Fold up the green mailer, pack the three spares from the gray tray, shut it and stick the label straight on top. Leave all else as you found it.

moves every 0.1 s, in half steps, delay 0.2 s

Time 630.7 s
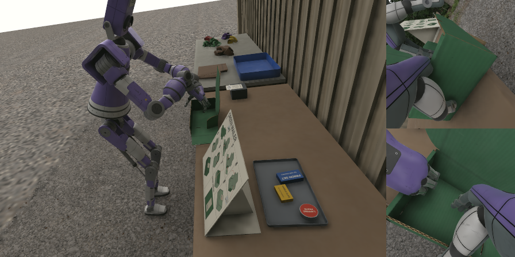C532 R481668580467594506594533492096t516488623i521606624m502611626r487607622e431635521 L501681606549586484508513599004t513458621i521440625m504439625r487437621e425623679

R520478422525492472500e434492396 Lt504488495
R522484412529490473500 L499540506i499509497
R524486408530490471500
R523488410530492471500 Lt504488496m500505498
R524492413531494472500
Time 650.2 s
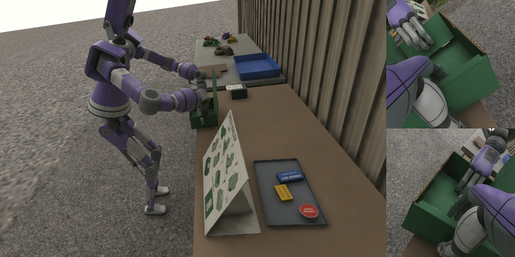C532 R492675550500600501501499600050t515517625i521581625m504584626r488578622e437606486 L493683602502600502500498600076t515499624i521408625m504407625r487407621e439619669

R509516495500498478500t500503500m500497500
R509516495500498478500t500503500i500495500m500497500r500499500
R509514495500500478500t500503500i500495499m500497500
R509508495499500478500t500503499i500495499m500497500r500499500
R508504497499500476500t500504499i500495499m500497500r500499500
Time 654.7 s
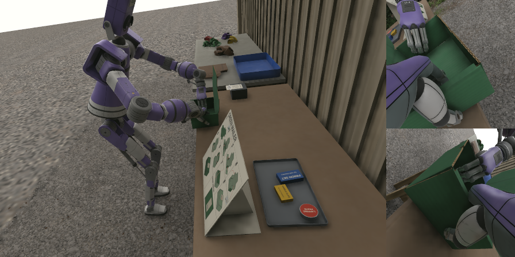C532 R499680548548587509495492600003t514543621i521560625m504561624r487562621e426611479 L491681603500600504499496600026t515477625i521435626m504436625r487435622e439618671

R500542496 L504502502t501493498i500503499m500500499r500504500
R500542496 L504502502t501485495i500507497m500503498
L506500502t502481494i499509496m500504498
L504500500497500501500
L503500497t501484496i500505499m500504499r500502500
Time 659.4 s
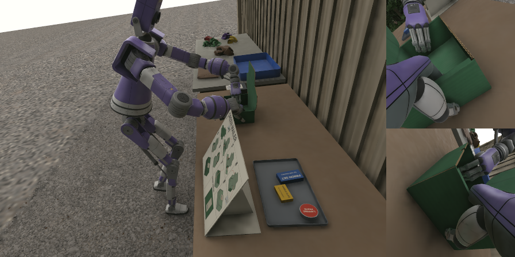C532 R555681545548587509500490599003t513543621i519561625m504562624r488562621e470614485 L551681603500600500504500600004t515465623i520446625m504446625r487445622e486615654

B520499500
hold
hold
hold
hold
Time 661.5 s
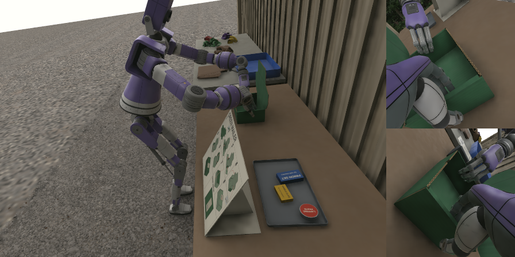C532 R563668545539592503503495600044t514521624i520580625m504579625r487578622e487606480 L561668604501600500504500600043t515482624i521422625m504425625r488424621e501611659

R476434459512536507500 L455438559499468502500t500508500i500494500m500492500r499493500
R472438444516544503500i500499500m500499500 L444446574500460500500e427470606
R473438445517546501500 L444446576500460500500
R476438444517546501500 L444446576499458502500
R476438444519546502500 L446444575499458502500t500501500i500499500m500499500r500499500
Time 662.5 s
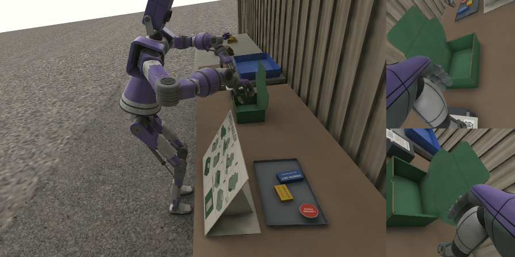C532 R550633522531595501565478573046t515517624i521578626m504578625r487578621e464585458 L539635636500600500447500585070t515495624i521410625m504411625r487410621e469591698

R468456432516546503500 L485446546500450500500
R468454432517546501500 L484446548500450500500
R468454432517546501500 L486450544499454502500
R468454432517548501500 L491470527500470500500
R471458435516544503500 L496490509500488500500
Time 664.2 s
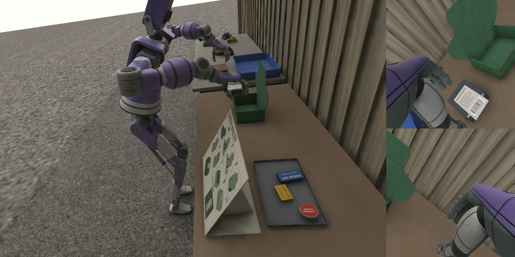C532 R536614494530595503595470510046t515517624i521578626m504578625r487578621e433569452 L533619650500600500411500545071t515496624i521409625m504410625r487409621e450572704

R500492500501500498500 L500492500
R500474500e497476501 L500474500501500498500e498484499
R500452500499500497500e496454500 L500454500e496470498
R500438500499500497500e496444500 L500438500500500496500e493464497
R499448502501500498500e496458500 L498448499e497480497
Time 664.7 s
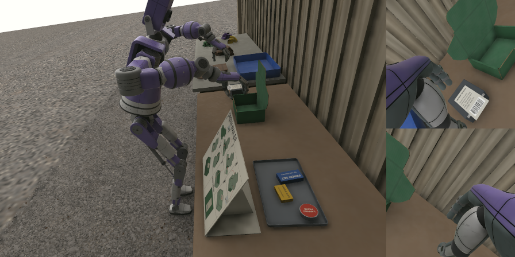C532 R536613494531595503594469510046t515517624i521578626m504578625r487578621e433567452 L533618650500600500411500545071t515496624i521409625m504410625r487409621e450571704

R500460500e498472499 L500460500e500492496
R500464500500500500500e500480500 L500466500e501496492
R500486500500500504500e504492502 L502484501501500503500e503504488
R502506501499500506500 L500506500499500506500e507514490
R503512499
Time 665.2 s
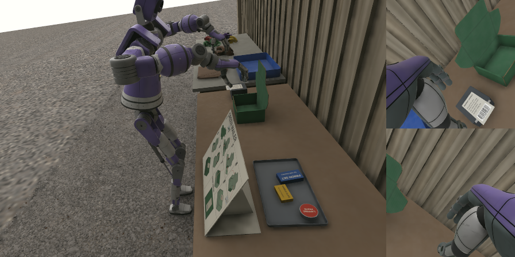C532 R536597494533594503594467510046t515517624i521578626m504578625r487578621e432557452 L533603650503600500411503545071t515496624i521409625m504410625r487409621e449566704

hold
hold
L500496500
hold
B500498498
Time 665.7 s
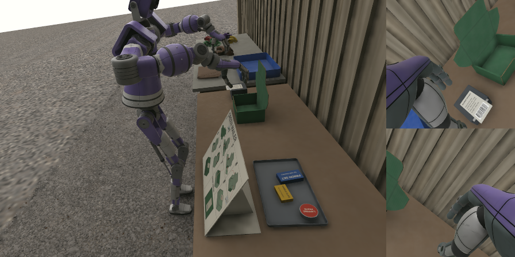C532 R536599494530595503595470510046t515517624i521578626m504578625r487578621e433557453 L533604650500600500411500545071t515496624i521409625m504410625r487409621e450568702

L500498500 B501494496
B502489493
B503485491
B504481488
B505477486
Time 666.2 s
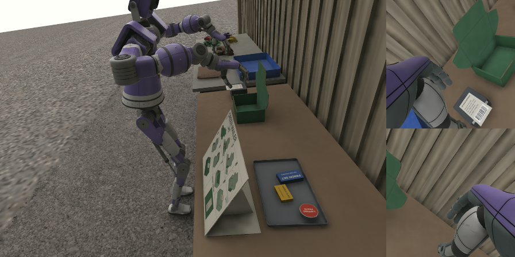C532 R536599492530595503595469510046t515517624i521578626m504578625r487578621e432557450 L533604648500600499411500546071t515496624i521409625m504410625r487409621e452568700

B506473483
B506470481
B507467479
B507465478
B508463477
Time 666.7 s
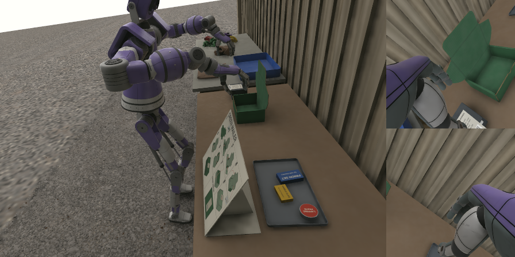C532 R533599472531595501595469504046t515517624i521578626m504578625r487578621e427557438 L539604629500600500414500551071t515496624i521409625m504410625r487409621e460568686

R500500500 B508462476
B508461475
B508460474
B508460474
B508460475
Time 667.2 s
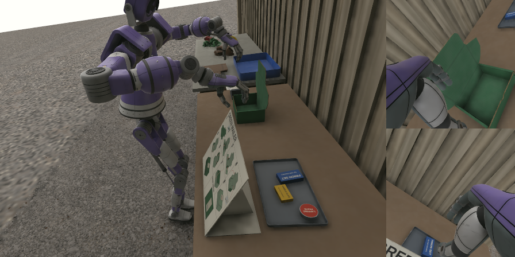C532 R526599444531595499595469496046t515517624i521578626m504578625r487578621e418557419 L546604599500600500419500558071t515496624i521409625m504410625r487409621e472568663

B507462476
B507463477
B507464477
B507467479
B506469480
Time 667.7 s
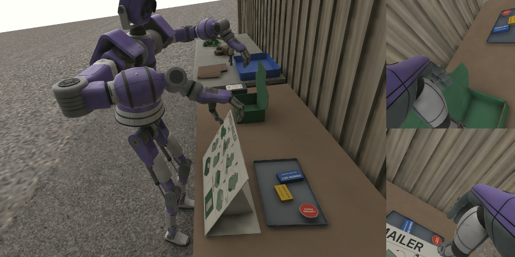C532 R516599415530595496594469488046t515517624i521578626m504578625r487578621e406557400 L550604568500600500424500565071t515496624i521409625m504410625r487409621e482568638

B506473482
B505476484
B504480487
B504483490
B503488493
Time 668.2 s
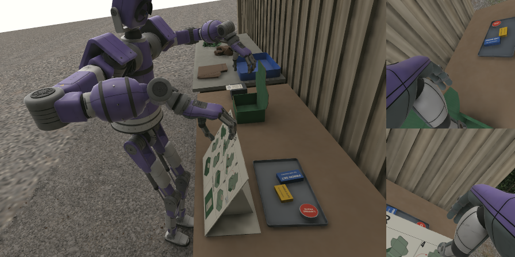C532 R507599394530595494593469481046t515517624i521578626m504578625r487578621e396557386 L552604543500600500429500570071t515496624i521409625m504410625r487409621e489568618

B502492495
B501496497
B503496496
B509492492
B517485485
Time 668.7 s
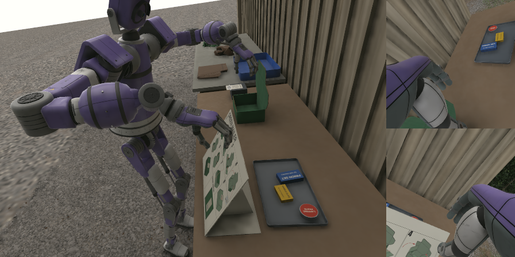C532 R503599386530595493593469479046t515517624i521578626m504578625r487578621e392557381 L552604534500600500431500572071t515496624i521409625m504410625r487409621e491568611

B525478477
B531472472
B537467467
B539464464
B541463462
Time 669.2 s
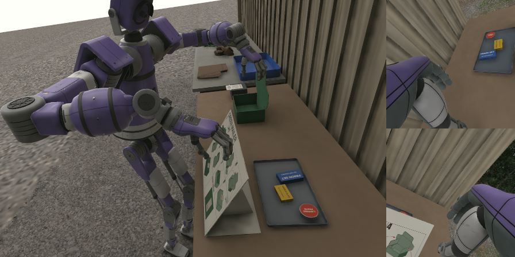C532 R502598370529595491591469473046t515517624i521578626m504578625r487578621e391557372 L559604516500600499435500576071t515496624i521409625m504410625r487409621e503568595

B541463462
B540464463
B536467467
B531472471
B526477476
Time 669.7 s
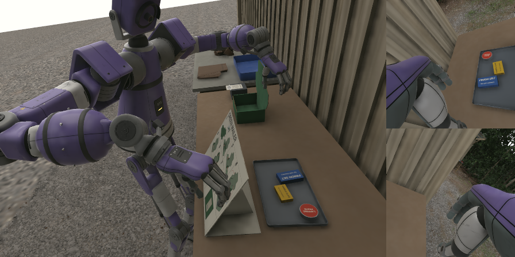C532 R495599335528595487587469461046t515517624i521578626m504578625r487578621e385557352 L572604471500600500446500584071t515496624i521409625m504410625r487409621e527568558

B519483483
B511490490
hold
hold
hold
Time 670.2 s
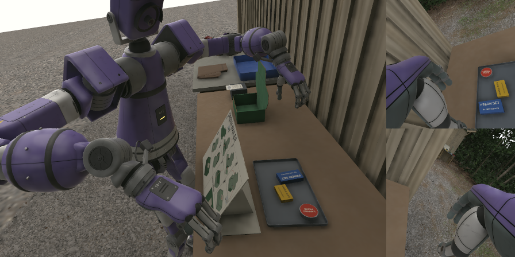C532 R490599316527595485584469455046t515517624i521578626m504578625r487578621e381557341 L576604446500600500453500588071t515496624i521409625m504410625r487409621e538568536

hold
hold
hold
hold
hold
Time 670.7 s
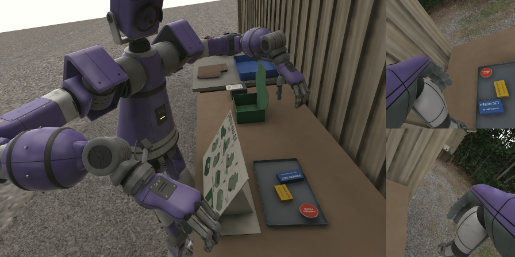C532 R489599316527595485584469454046t515517624i521578626m504578625r487578621e381557341 L576604446500600500453500588071t515496624i521409625m504410625r487409621e538568536

hold
hold
hold
L502506494499498502500
L508520486496494505500
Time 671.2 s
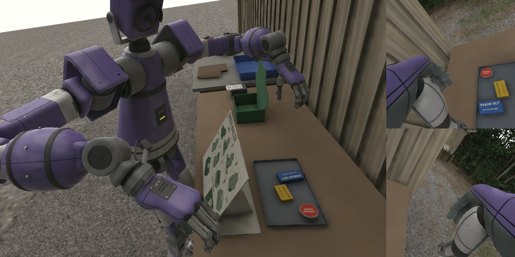C532 R489599316527595485584469454046t515517624i521578626m504578625r487578621e381557341 L576604446500600500453500588071t515496624i521409625m504410625r487409621e538568536

L515536474494492508500e512520481
L519554460493488512500e517528470
L521568446492486514500e523536457
L519582434492484514500e525540447
L516596422495486513500e527542436
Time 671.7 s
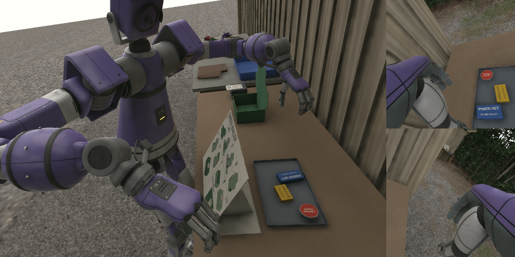C532 R489599316527595485584469454046t515517624i521578626m504578625r487578621e381557341 L578611441494600496448500585071t515496624i521409625m504410625r487409621e540572532

L509602413495488511500e528540425
L501608407499490508500e528536414
L494608406503492503500e527528407
L491602409505496498500e524520404
L491592414506500492500e519512404
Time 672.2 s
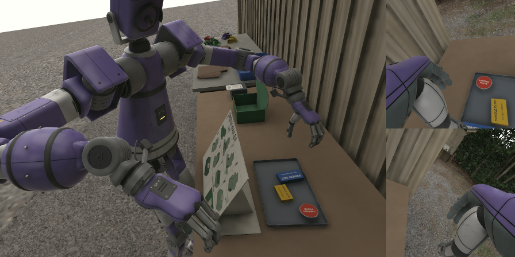C532 R489599316527595485584469454046t515517624i521578626m504578625r487578621e381557341 L581635420483598490439497579071t515496624i521409625m504410625r487409621e547582514

L492580423507502488500e516506407
L496564433506504485500e511498413
L502550444507506483500e506494424
L506534455505508483500e503490436
L505526467504506486500e502492451
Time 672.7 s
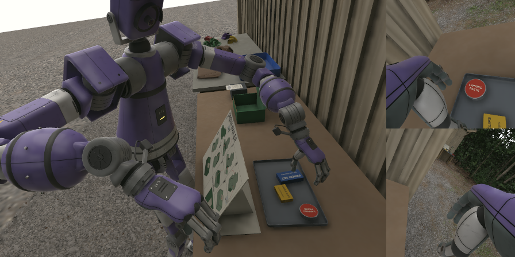C532 R489599316527595485584469454046t515517624i521578626m504578625r487578621e381557341 L579658400489599496438496579071t515496624i521409625m504410625r487409621e552585490

L505512478502504490500e501492468
L503506488502502494500
hold
hold
L497504497498502499500
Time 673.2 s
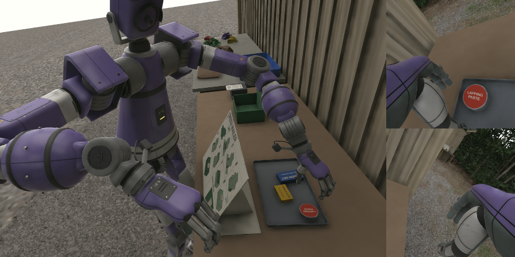C532 R489599316527595485584469454046t515517624i521578626m504578625r487578621e381557341 L581664392500600500442500581071t515496624i521409625m504410625r487409621e552583478

L484522476498510499500
L469542454500518500500
L471552457500516500500
L484550476501510498500
L493546491
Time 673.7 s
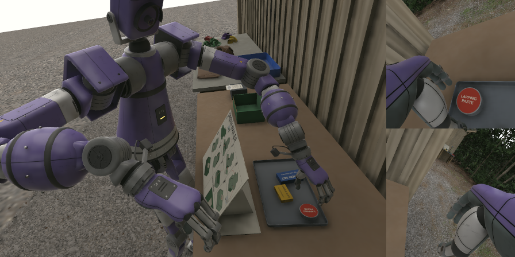C532 R489599316527595485584469454046t515517624i521578626m504578625r487578621e381557341 L578668387500600500448500585071t515496624i521409625m504410625r487409621e551586473

L499540497
L501536498
L500530500
L500518500
hold
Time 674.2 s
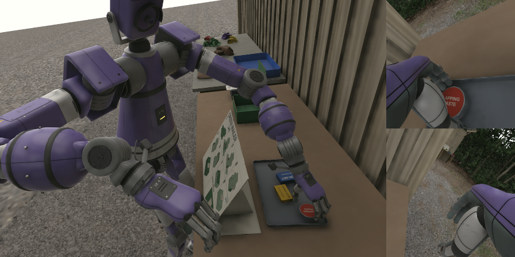C532 R489599316527595485584469454046t515517624i521578626m504578625r487578621e381557341 L576680384500600500451500587072t515496624i521409625m504410625r487409621e546592466

hold
L500500500t500495500i500505500m500503500r500504500
Lt500490500i500510500m500508500r500509500
Lt500488500i500513500m500512500r500513500
Lt500495500i500506500m500510500r500505500
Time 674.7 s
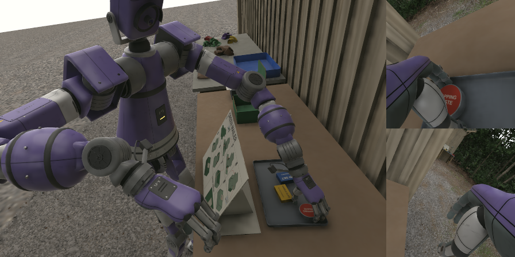C532 R489599316527595485584469454046t515517624i521578626m504578625r487578621e381557341 L576682383501600500451500587067t515494624i521412625m504411625r487411621e545594465

Lt500501500i501500500m501500500r500505500
Lt500494500i500501500m500499500
Lt501487499i500505500m500501500
Lt501484499i500508500m500504500
Lt501487498m500505499
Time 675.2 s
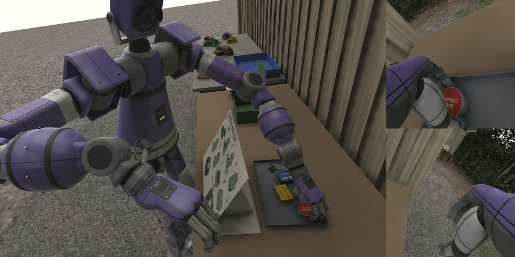C532 R489599316527595485584469454046t515517624i521578626m504578625r487578621e381557341 L576682383501600500451500587056t515489624i521419625m504417625r487422621e545594465

Lt500486498i500510499m500507499r500503500
hold
Lr501502500
Li499509499
L500496500
L500472500e515480511
L501444503e525464524
L504424515e532454542
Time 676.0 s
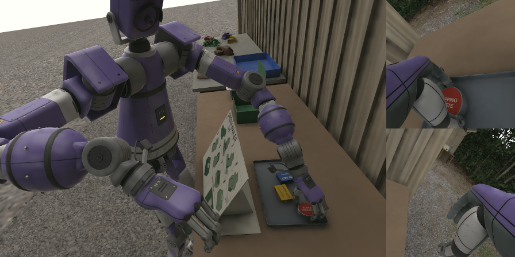C532 R489599316527595485584469454046t515517624i521578626m504578625r487578621e381557341 L576681384500600500451500587052t515486624i521421625m503418625r488423621e545594465

L506424531499498502500e530454556
L509448565499488502500
L511472592500478500500
L512488609500472500500
L512490609499470502500
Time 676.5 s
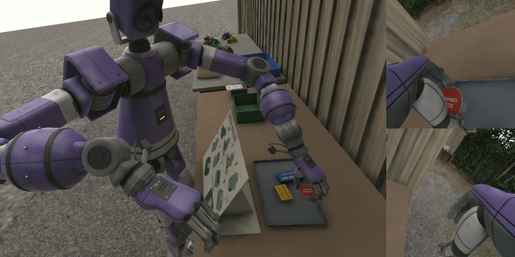C532 R489599316527595485584469454046t515517624i521578626m504578625r487578621e381557341 L577665393501600500446501584052t515486624i521421625m503418625r488423621e552584477

L512492609499470502500
L511494607502470501500e489484587
L512492609502470501500e486478583
L511492611502470501500e481478581
L512492609500472500500e476478577
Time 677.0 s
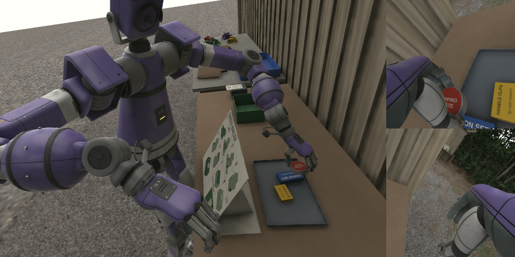C532 R489599316527595485584469454046t515517624i521578626m504578625r487578621e381557341 L580663418501600499428501569052t515486624i521421625m503418625r488423621e551583503

L510492609500470500500e475474574
L504492608500468500500
L495494609501468503500
L488492606500468500500
L479496606500466500500
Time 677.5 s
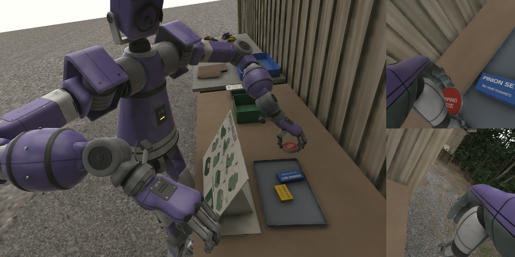C532 R489599316527595485584469454046t515517624i521578626m504578625r487578621e381557341 L583661450501600499410501544052t515486624i521421625m503418625r488423621e545576524

L474498606500464500500
L475496609502464501500
L476496607502464501500
L474496606499464502500
L462496604499464502500
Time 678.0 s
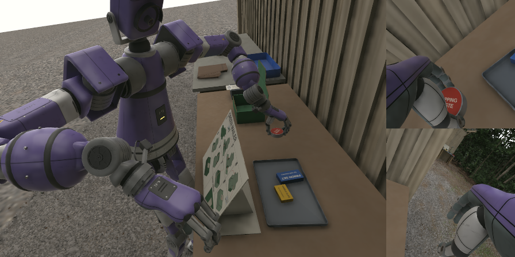C532 R489599316527595485584469454046t515517624i521578626m504578625r487578621e381557341 L577659478501600500401501514052t515486624i521421625m503418625r488423621e535568539

L453494600502462501500
L446494596502462501500
L445494594500462500500
L441496597500462500500e464460524
L448496595500462500500e463468521
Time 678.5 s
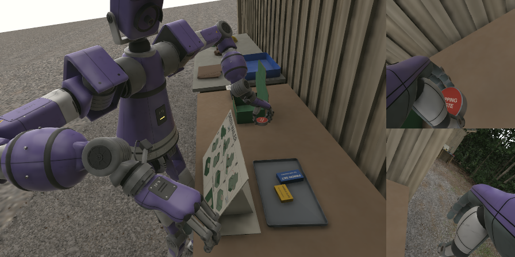C532 R489599316527595485584469454046t515517624i521578626m504578625r487578621e381557341 L566658504501600499402500481052t515486624i521421625m503418625r488423621e526556548

L481496596501462503500
L514498600501460503500
L533500601500460500500
L538502603500460500500t499485498m502506499r499501500
L540500606500460500500
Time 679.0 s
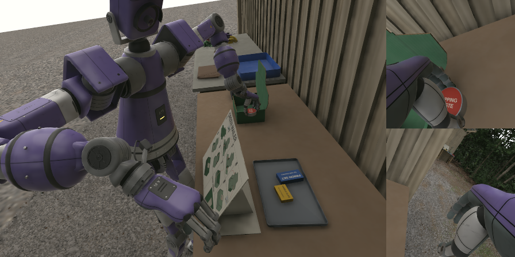C532 R489599316527595485584469454046t515517624i521578626m504578625r487578621e381557341 L561657530500600499415500448052t515486624i521421625m503418625r488423621e518548553

L538500603502462501500
L538500603502462501500
L536500594500464500500
L523498562501476498500
hold
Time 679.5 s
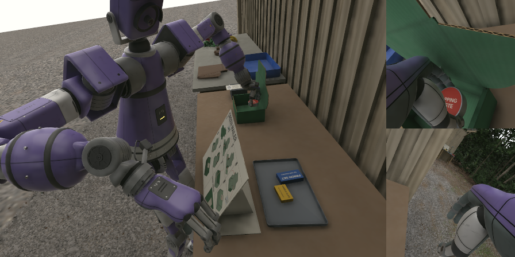C532 R489599316527595485584469454046t515517624i521578626m504578625r487578621e381557341 L571658557500600499438499422052t515486624i521421625m505418626r487423621e517547553

hold
hold
hold
hold
L494532504500496500500
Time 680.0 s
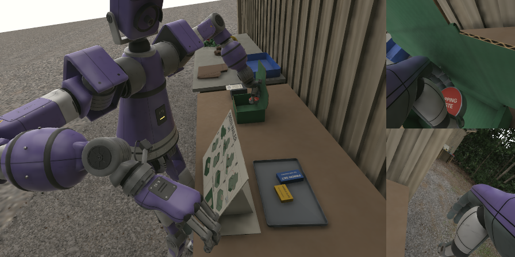C532 R489599316527595485584469454046t515517624i521578626m504578625r487578621e381557341 L573658562501600500444500417052t514486624i521421625m505418626r487423621e518547553

L488564508500492500500
L489580506
L497576503
L498568499t501485499m500506499r501502500
L499554497
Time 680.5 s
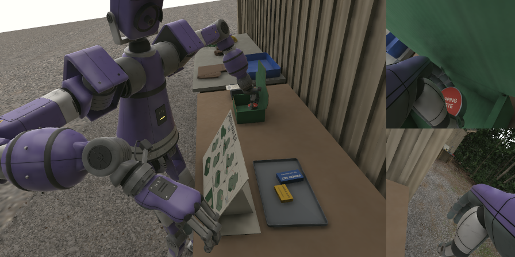C532 R489599316527595485584469454046t515517624i521578626m504578625r487578621e381557341 L571670563501600499447500415052t514486624i521421625m505418626r487423621e523554550

L500540500
L500532500t501489499i499506499m500504499r500501500
L500518500t500496500i500502500m500502500
Lt500501500i500499500m500499500r500499500
Li500498500m500498500r500498500
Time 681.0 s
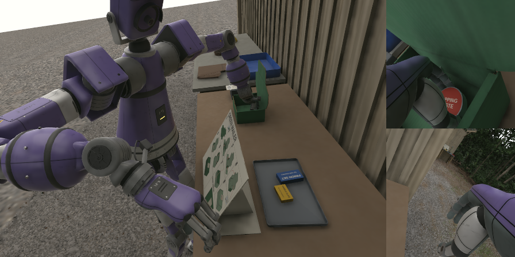C532 R489599316527595485584469454046t515517624i521578626m504578625r487578621e381557341 L571682563501600500447500415052t515487625i521421625m504418625r487424622e529565545

Lt499502500i500498500m500498500r500497500
Lt499502500i500498500m500497500r500497500
Lt500505500i500495500m500495500r500494500
Lm500495500r500492500
Lm500498500
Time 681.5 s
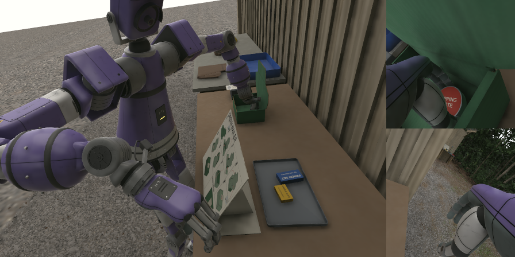C532 R489599316527595485584469454046t515517624i521578626m504578625r487578621e381557341 L571683563501600500447500415058t515490625i522418625m504415625r487420622e529566545

Lt500501500m500502500
L500496500
L500472500
L500442500
L499414502t500499500
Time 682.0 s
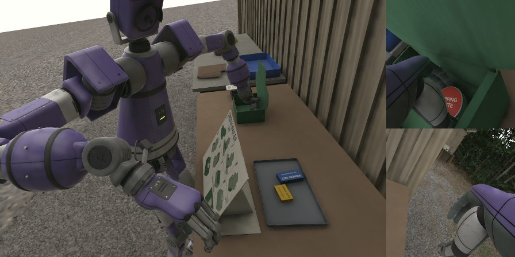C532 R489599316527595485584469454046t515517624i521578626m504578625r487578621e381557341 L571682563501600500447500415065t515493625i522414625m504413625r487413622e529566545

L499402497499502502500t500502500i499497500m500497500r501497500
L492418477499512502500
L486442457500526500500e458454521
L480472435500538500500i500499500
L475488422500548500500
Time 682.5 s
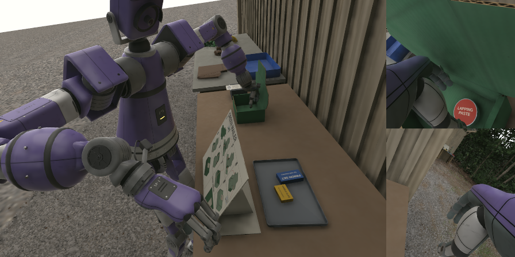C532 R489599316527595485584469454046t515517624i521578626m504578625r487578621e381557341 L570661560500600500442500419069t515495625i521411625m504411625r488410622e520550552

L471496416500552500500
L472498414497552501500
L473498417497550501500
L472498414500550500500
L472498414500552500500
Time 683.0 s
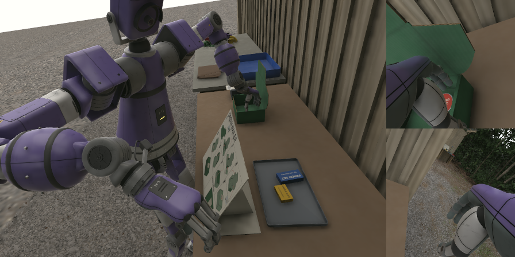C532 R489599316527595485584469454046t515517624i521578626m504578625r487578621e381557341 L563658540500600500413500451069t515495625i521411625m504411625r488410622e515545554

L474498413500552500500
L492500416500552500500
L516502418498550499500
L535504417497552501500
L545504419499552502500
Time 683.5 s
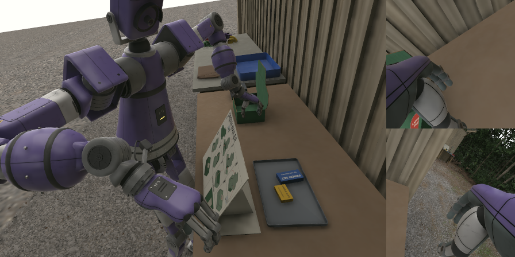C532 R489599316527595485584469454046t515517624i521578626m504578625r487578621e381557341 L558658520501600501401501490069t515495625i521411625m504411625r488410622e517546553

L550504419500552500500
L551504417500550500500
L547504416500550500500
L541504413498550499500
L536504406498552499500
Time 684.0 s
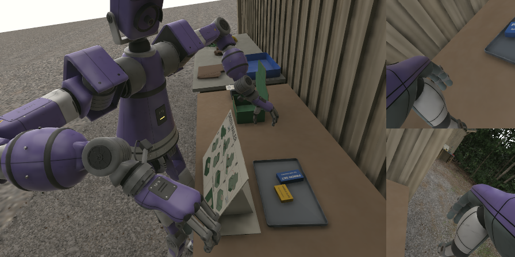C532 R489599316527595485584469454046t515517624i521578626m504578625r487578621e381557341 L570659496500600500408500540069t515495625i521411625m504411625r488410622e524553550

L529504401501552498500
L526504398501552498500
L525504395501552498500
L525504395500552500500
L524504397500552500500e549538432
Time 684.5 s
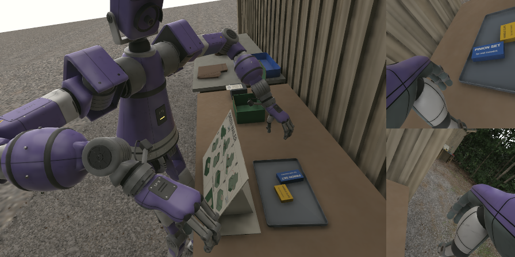C532 R489599316527595485584469454046t515517624i521578626m504578625r487578621e381557341 L578660474500600500432500573069t515495625i521411625m504411625r488410622e532565542

L521506396500550500500
L517508394501548498500
L508516395500546500500
L506516398498542499500
L501512435498526499500
